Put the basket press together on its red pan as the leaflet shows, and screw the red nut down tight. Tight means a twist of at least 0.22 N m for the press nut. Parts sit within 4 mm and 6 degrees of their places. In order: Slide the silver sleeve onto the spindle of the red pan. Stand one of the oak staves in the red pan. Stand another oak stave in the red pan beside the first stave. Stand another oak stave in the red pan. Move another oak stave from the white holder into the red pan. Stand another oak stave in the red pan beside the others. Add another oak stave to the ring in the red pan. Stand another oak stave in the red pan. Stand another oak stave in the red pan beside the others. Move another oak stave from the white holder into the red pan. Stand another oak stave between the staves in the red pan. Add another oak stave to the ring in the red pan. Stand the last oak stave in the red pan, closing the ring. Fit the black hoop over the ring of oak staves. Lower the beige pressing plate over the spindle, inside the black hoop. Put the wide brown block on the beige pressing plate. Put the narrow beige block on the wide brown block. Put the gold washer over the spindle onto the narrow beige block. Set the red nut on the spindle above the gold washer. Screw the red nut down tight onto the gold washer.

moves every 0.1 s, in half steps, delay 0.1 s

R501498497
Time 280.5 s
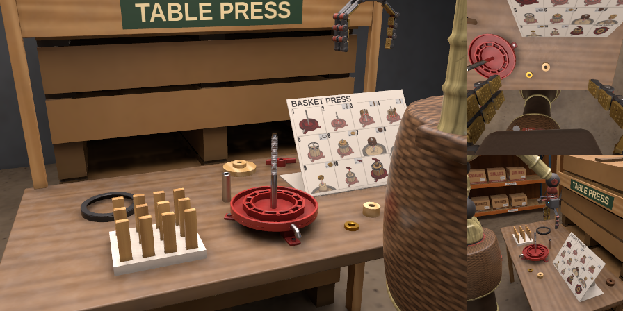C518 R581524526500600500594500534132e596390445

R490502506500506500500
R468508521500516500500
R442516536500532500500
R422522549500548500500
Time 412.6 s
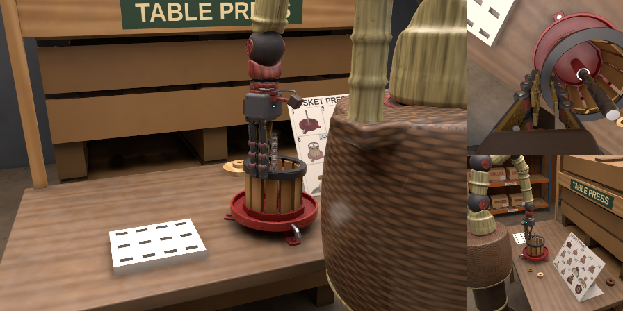C518 R514587485497600492554509584015e536418468

hold
hold
hold
R502496499
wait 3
R503498498498500501515
R503498498498500501509
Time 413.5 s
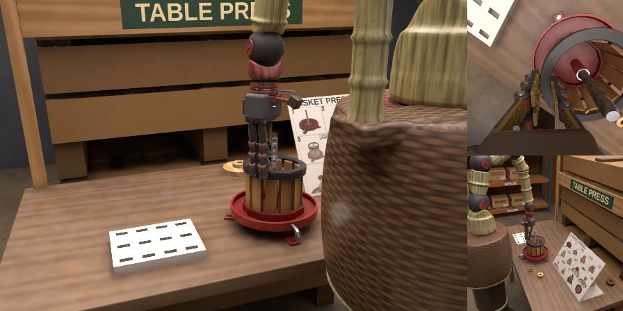C518 R514587485497600492554509584015e537418468

R504496500
hold
hold
hold
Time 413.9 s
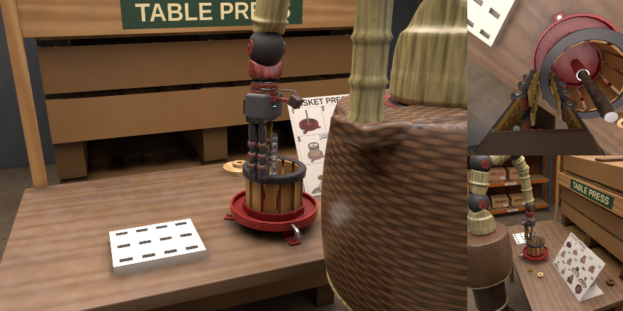C518 R514587486497600491554510584024e537418468

hold
hold
R503472498
R503442498
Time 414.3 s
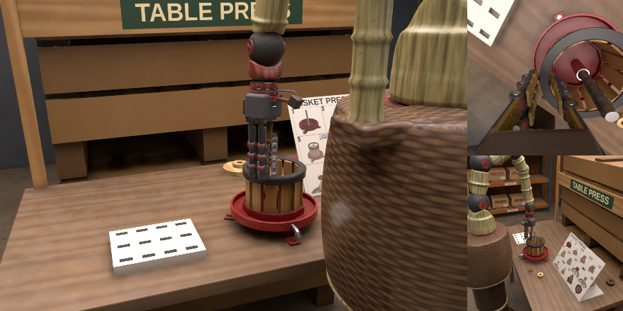C518 R514586485497600491554510584024e537417467

R502412499
R503396498
R501386506502500499500
R501392518502500499540
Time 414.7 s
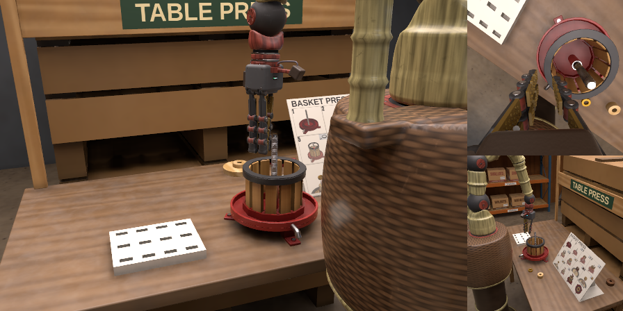C518 R514565486496600492554509584024e546402457

R497424550500500500540
R492464583500500500540
R492508602501500497540
R490536603502500499540
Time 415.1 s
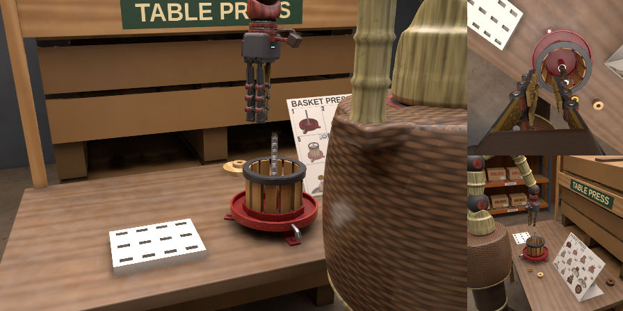C518 R512557501496600493554508584025e549400460

R492548599504500500540
R493546596504500500539
R494546594504500500500
R495548595506500499500
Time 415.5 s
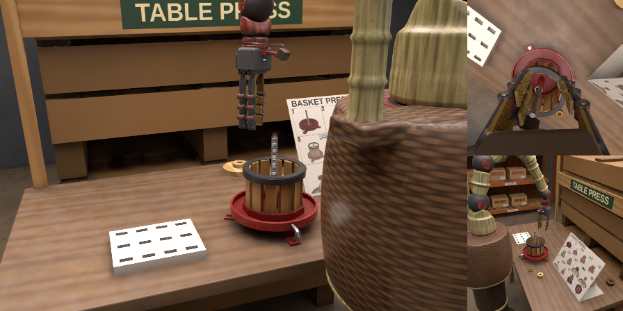C518 R510568522497600493554507584056e544412476

R494548598
R491548600507500500500
R490550598
R491548597504500500500
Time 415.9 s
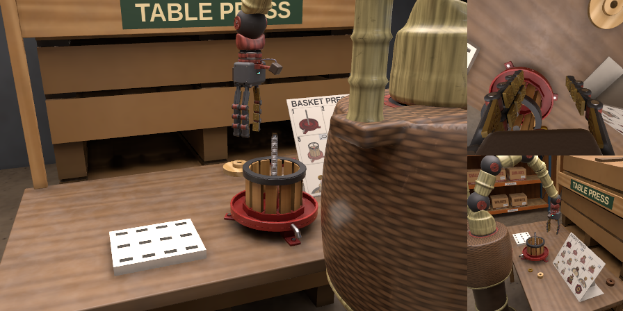C518 R508579543498600496554505584070e540426490

R493548596506500499500
R493548596
R491548597
R491548600504500500500
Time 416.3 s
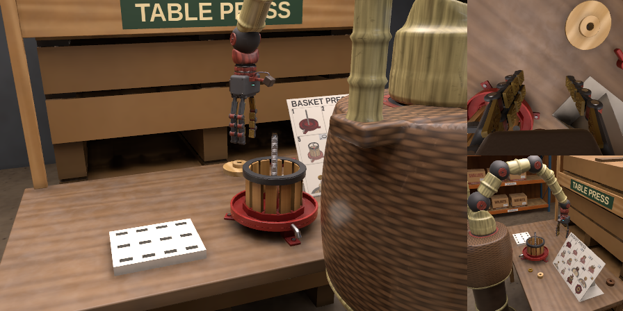C518 R505590564499600497554503584070e538442502

R492548599506500499500
R492548595
R491548588
R493546580504500500500
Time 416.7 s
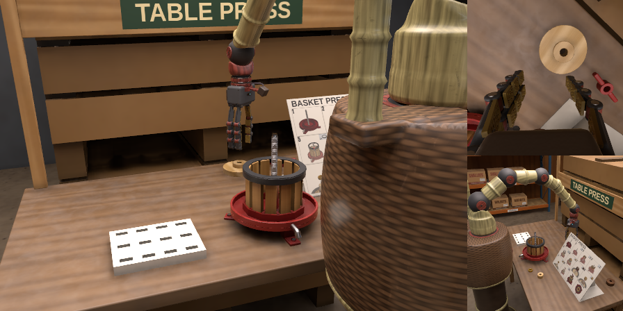C518 R503601584500600498554502584070e537462512

R496540558
R498530533
R500514512
hold
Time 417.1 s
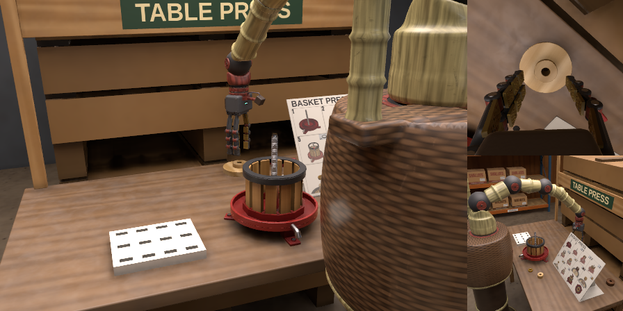C518 R502608593501600499554501584070e537475515

hold
hold
R500514500
R501530502
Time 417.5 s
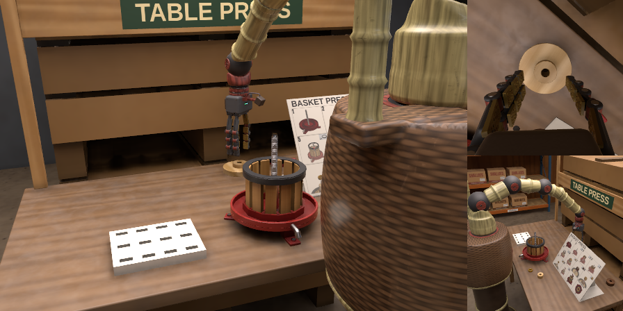C518 R502609593500600500554500584070e537476515

R502542499
R500538500501500502469
R499532498
R502522499
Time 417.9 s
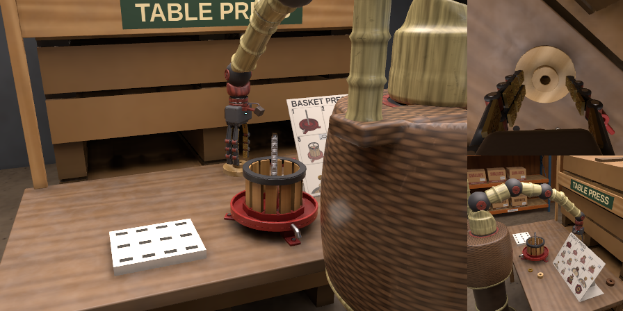C518 R502618593500600500554500584070e537484516

R502510499
hold
hold
hold
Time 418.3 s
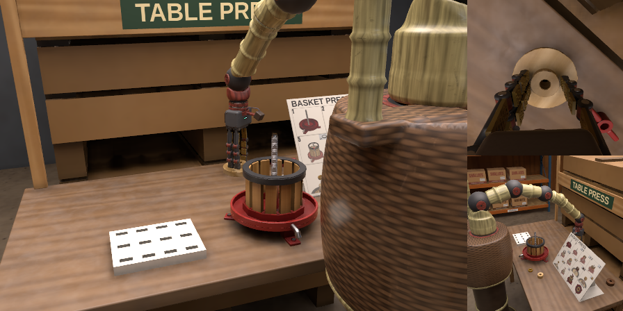C518 R502620594500600500554500584047e537486516

hold
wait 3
R502494496
hold
hold
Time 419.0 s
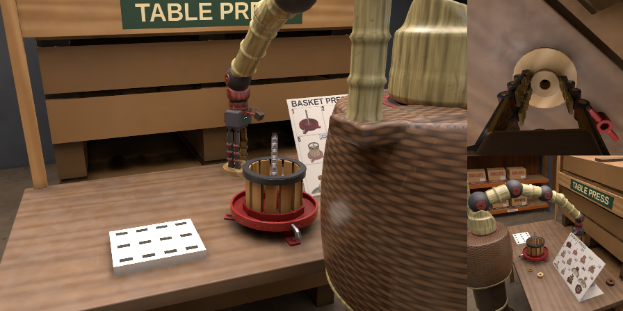C518 R502620593500600500554500584047e537486516

hold
R505470488
R506446474
R506426450
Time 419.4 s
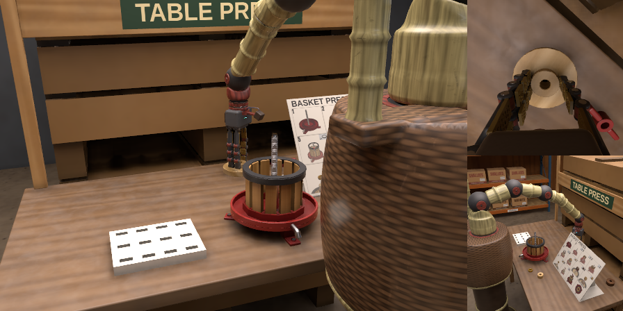C518 R502617592500600500554500584047e537478515

R509424423
R511426411
R511430406
R510434404
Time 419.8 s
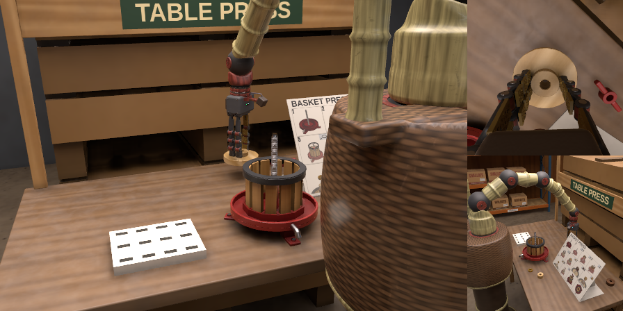C518 R503602576499600501554499584047e537454507

R510434404
R511434403
R510432402
R511432403
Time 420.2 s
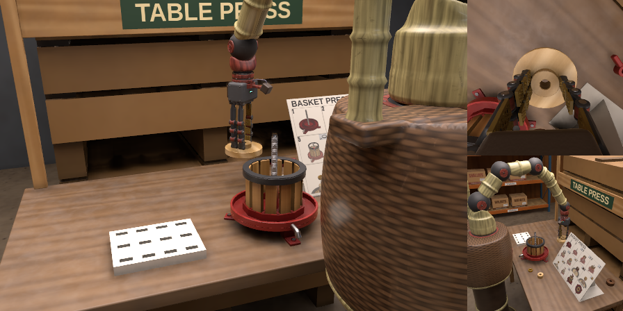C518 R505589556499600501554499584047e538434495

R510432404
R511434403
R510432404
R510434402
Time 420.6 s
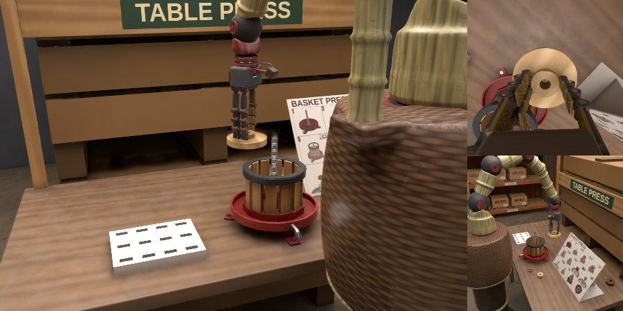C518 R507575536499600501554499584047e540418481

R510432404
R512436408
R509440416
R508454433
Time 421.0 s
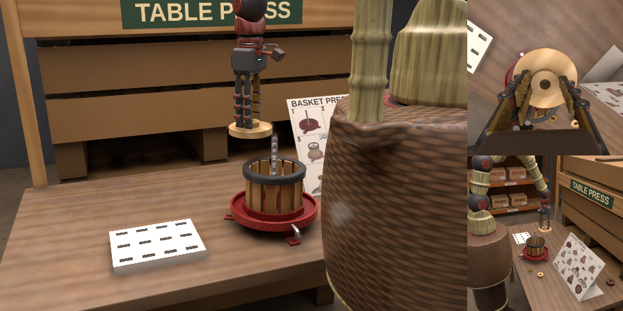C518 R509562516500600501554499584047e545405465

R505468453
R503482477
R501492495
hold
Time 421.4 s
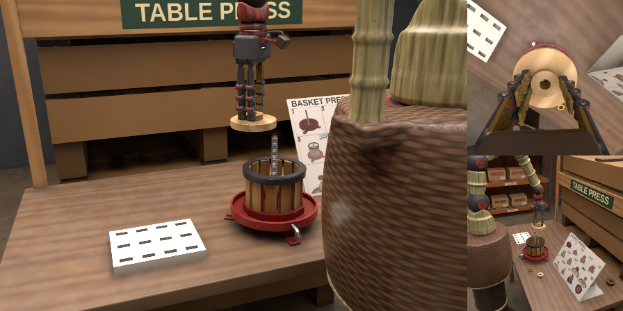C518 R509556508500600500554500584047e547401460

hold
R520496486
R539496475
R554498466
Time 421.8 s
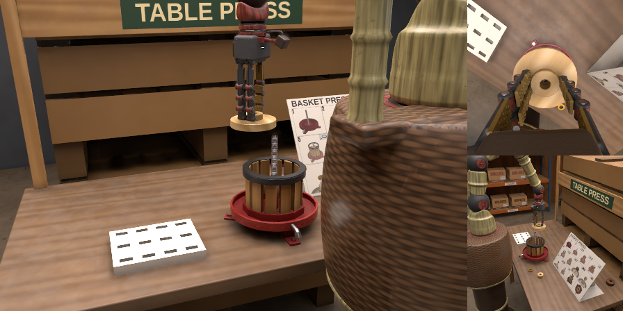C518 R512557507500600500554500584047e549400459

R554500466
R542506473
R526510485
R515514494
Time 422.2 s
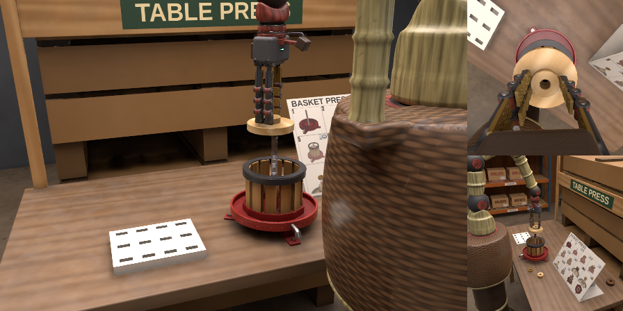C518 R521558501499600500554500584047e552399457

R507516496
R503516498
R503520498
R503536498
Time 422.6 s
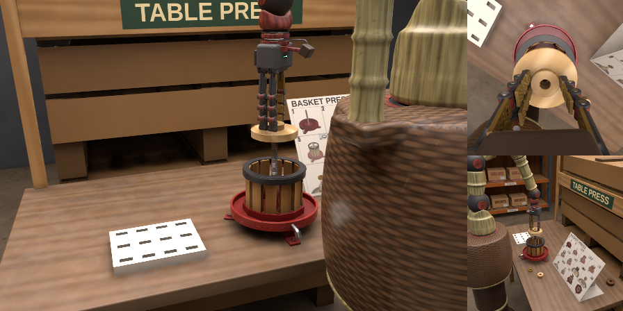C518 R522562500500600500554500584047e551401460

R502554499
R502570499
R502576499
R502570499
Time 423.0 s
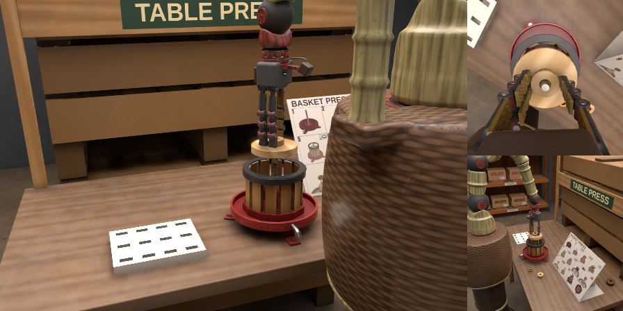C518 R522575500500600500554500584047e545411468

R503556498
R503538498
R503524498
R503510498
